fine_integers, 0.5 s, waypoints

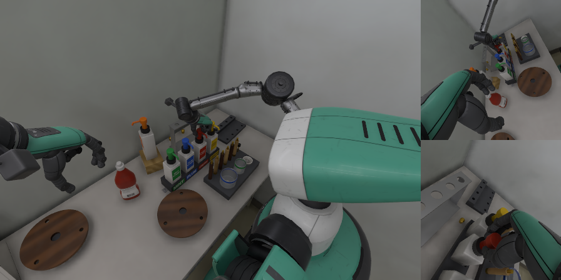R 544 -132 211, 0 0 -100, 3 -100 0, 13, tips 16 33 123, 23 60 124, 6 61 125, -10 41 64, -21 39 58. L 430 329 463, 0 0 -100, -35 94 0, 53, tips 16 -13 125, 24 -81 126, 7 -81 126, -10 -40 66, -21 -39 60. Base. Camera 97 348 800, 45 -57 -69, -74 -67 7
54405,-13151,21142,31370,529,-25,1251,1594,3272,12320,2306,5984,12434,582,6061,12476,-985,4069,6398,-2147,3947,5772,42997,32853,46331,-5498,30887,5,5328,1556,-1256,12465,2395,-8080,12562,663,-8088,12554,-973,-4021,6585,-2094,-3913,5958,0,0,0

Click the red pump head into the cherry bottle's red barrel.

54395,-13148,21166,31377,527,-22,0,1596,3257,12299,2307,6062,12442,574,6034,12476,-978,4060,6360,-2101,3894,5605,42965,32842,46313,-5498,30888,6,5371,1546,-1268,12466,2393,-8173,12560,665,-8123,12547,-979,-4029,6542,-2149,-3915,5898,-8,6,3
